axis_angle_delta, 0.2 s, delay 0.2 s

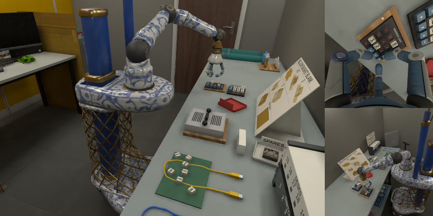R 388 416 75, 0 0 -100, 43 -90 0, 29, tips 0 -23 133, 19 11 133, -19 11 132. Base. Camera 492 -889 521, -28 83 -48, 94 33 2

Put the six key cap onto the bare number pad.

position: -0.3 -9.0 5.4; rotation: 0.03 0.02 1.00 6.5; gripper: 3.4; thumb: 0.0 -0.2 0.0; index: 0.3 0.2 0.1; middle: -0.3 0.2 0.1
base: 0.0 0.0 0.0
